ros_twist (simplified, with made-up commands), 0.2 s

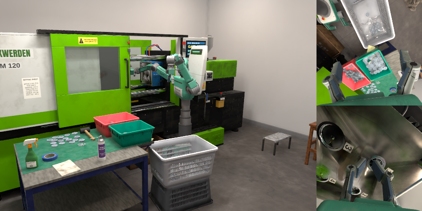R 654 -698 1210, 95 31 -6, -6 34 94, 17. L 370 538 1226, 0 0 -100, 0 100 0, 116. Base. Camera 1052 2690 1548, -25 -94 -23, -97 25 0

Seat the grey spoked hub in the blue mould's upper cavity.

right_twist: {linear: {x: 0.018, y: 0.007, z: 0.001}, angular: {x: 0.00, y: 0.00, z: 0.00}}
right_gripper: {position: 0.017}
left_twist: {linear: {x: 0.000, y: 0.000, z: 0.000}, angular: {x: 0.00, y: 0.00, z: 0.00}}
left_gripper: {position: 0.116}
cmd_vel: {linear: {x: 0.000, y: 0.000}, angular: {z: 0.00}}
